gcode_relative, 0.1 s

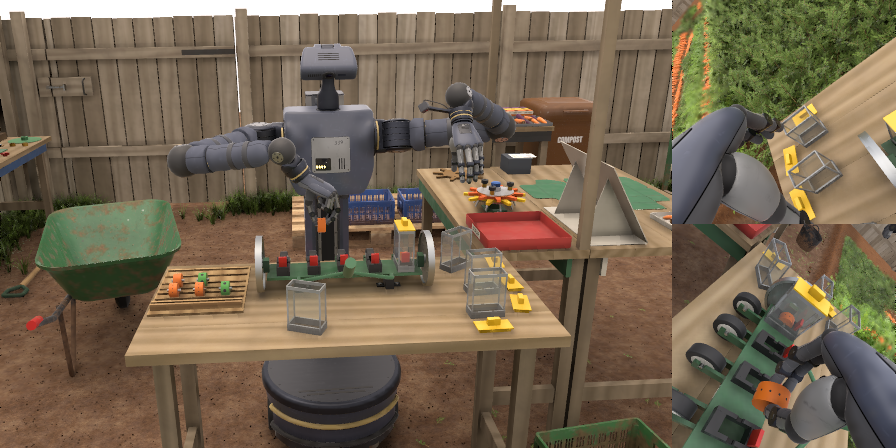R 454 -57 197, -1 -1 -100, 3 100 -1, 17, tips 15 28 124, 24 60 125, 6 61 125, -10 43 56, -22 42 51. L 466 321 315, 0 1 -100, -100 4 0, 96, tips 15 12 123, 21 -106 124, 4 -106 125, -13 -107 122, -28 -104 102. Base. Camera 2091 -179 750, -94 9 -33, 10 99 -1

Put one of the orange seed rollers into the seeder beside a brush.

T1 G91 G1 X2.7 Y23.8 Z-2.3 A0.0 B0.0 C0.0 S2.4
